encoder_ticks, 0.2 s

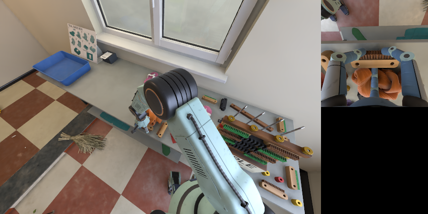R joints -46 50 96 -12 29 17, 337 380 27, 0 -1 -100, 78 62 -1, 49, tips 0 -31 146, 26 12 145, -32 19 147. Torso joints 277. Base. Camera 42 220 774, 54 8 -84, 14 -99 0
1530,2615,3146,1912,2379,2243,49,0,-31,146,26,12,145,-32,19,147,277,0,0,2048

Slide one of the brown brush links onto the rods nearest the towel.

1540,2566,3181,1921,2392,2223,34,0,-27,145,20,12,144,-21,12,144,277,0,0,2048
